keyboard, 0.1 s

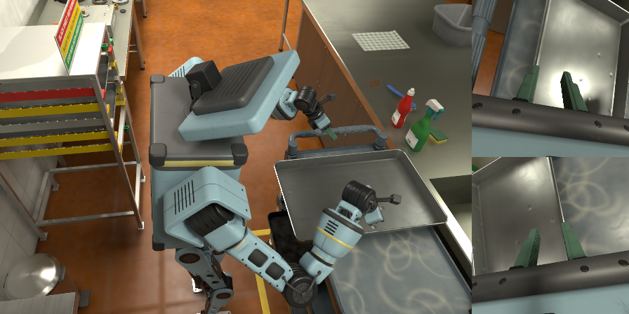R 489 967 662, 57 78 27, 15 22 -96, 34. L 407 966 1031, 63 77 -8, 15 -22 -96, 34. Base. Camera 2023, 2 73 68, 100 -3 0

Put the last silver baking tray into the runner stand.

R> d14 f18 w3 L> d6 f19 w3
